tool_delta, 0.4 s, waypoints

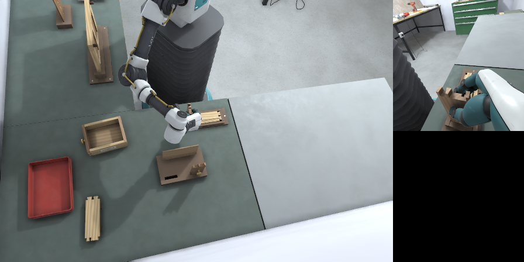R 101 1170 600, -14 72 68, 98 0 19, 8, tips 15 35 125, 24 58 125, 6 58 125, -10 41 60, -21 41 55. Base. Camera 2078, 10 91 39, 99 -11 0

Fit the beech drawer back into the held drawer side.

R500500500500501500509t500494500i500506500m500505500r500500500l500500500 B500500500
